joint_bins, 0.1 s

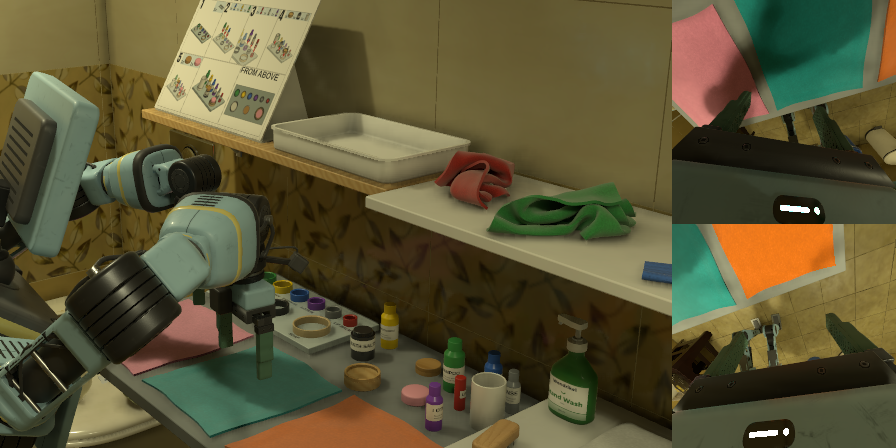R joints 16 133 41 110 132 -88 43, 435 -292 216, 0 0 -100, 0 -100 0, 110. L joints 148 18 -88 84 110 -101 42, 525 57 181, 0 0 -100, -44 -90 0, 87. Torso joints 262. Base. Camera -137 -1422 832, 52 80 -31, 84 -54 0

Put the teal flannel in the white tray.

128 128 128 128 128 128 128 255 127 128 128 127 127 128 116 190 128 128 128 128
